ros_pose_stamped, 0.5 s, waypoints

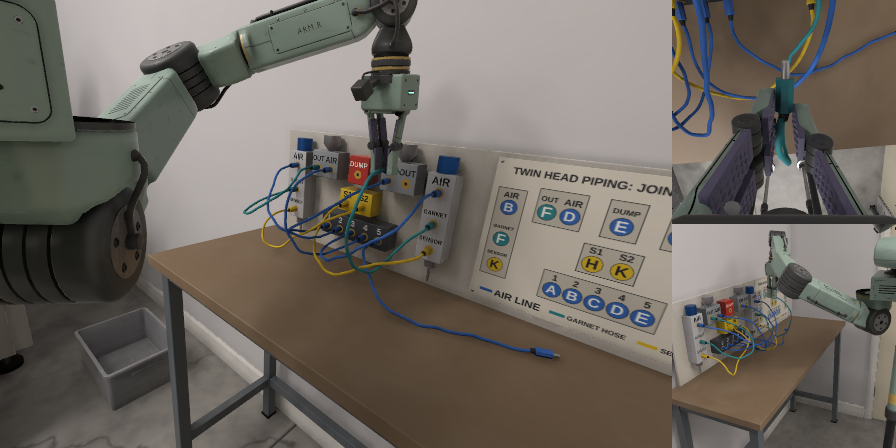R 685 -57 292, 13 -2 -99, -10 -99 1, 13. Base. Camera 166 -353 353, 76 58 -29, 63 -77 8
pose: {position: {x: 0.6845, y: -0.0572, z: 0.2920}, orientation: {x: 0.997, y: -0.050, z: 0.066, w: 0.006}}
gripper: {position: 0.0133}
base: {forward: 0.0000, left: 0.0000, turn_left: 0.000}

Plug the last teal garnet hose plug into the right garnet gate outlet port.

pose: {position: {x: 0.7446, y: -0.0325, z: 0.2577}, orientation: {x: 0.998, y: -0.001, z: 0.066, w: 0.001}}
gripper: {position: 0.0000}
